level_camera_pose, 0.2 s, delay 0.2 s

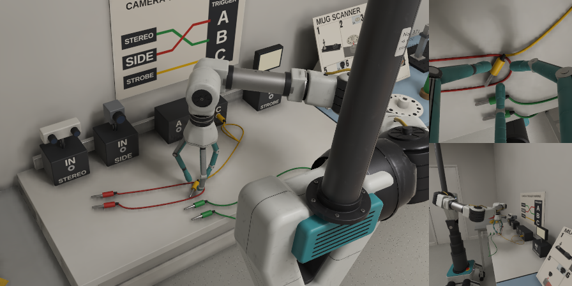R 21 964 993, 0 100 0, 95 0 -31, 32, tips 0 -22 200, 19 11 199, -20 11 199. Camera 995, 4 64 77, 100 -7 0
R505741498500600500595500469032t500500500i500500500m500500500

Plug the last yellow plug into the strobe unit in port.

R505745498500600500595500469032t500501500m500501501
